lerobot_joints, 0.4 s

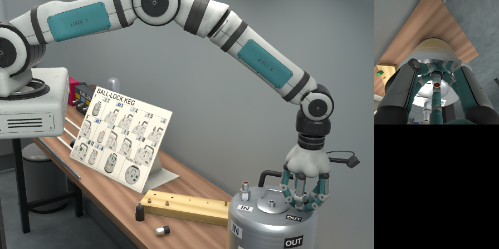R joints 17 64 62 0 54 146, 714 -201 255, -1 0 -100, -96 -29 1, 18, tips 0 -17 145, 17 -6 145, 10 14 145, -10 14 145, -16 -5 145. Torso joints 872. Base. Camera 252 -1190 859, 17 92 -36, 99 -17 2
{"j1.pos": 17.1, "j2.pos": 64.4, "j3.pos": 62.0, "j4.pos": 0.0, "j5.pos": 53.9, "j6.pos": 146.1, "grip.pos": 12, "thumb_x.pos": 0.0, "thumb_y.pos": -17.1, "thumb_z.pos": 145.1, "index_x.pos": 16.8, "index_y.pos": -5.7, "index_z.pos": 145.4, "middle_x.pos": 10.0, "middle_y.pos": 14.4, "middle_z.pos": 145.2, "ring_x.pos": -10.0, "ring_y.pos": 13.8, "ring_z.pos": 145.4, "little_x.pos": -16.3, "little_y.pos": -5.4, "little_z.pos": 145.1, "t1.pos": 872.3, "forward.pos": 0.0, "left.pos": 0.0, "turn_left.pos": 0.0}

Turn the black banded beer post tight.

{"j1.pos": 17.2, "j2.pos": 63.8, "j3.pos": 62.7, "j4.pos": 0.3, "j5.pos": 53.3, "j6.pos": 167.2, "grip.pos": 11, "thumb_x.pos": 0.0, "thumb_y.pos": -18.2, "thumb_z.pos": 145.2, "index_x.pos": 17.5, "index_y.pos": -5.8, "index_z.pos": 146.0, "middle_x.pos": 10.2, "middle_y.pos": 15.0, "middle_z.pos": 145.8, "ring_x.pos": -10.6, "ring_y.pos": 14.1, "ring_z.pos": 146.0, "little_x.pos": -17.0, "little_y.pos": -5.5, "little_z.pos": 145.7, "t1.pos": 872.4, "forward.pos": 0.0, "left.pos": 0.0, "turn_left.pos": 0.0}
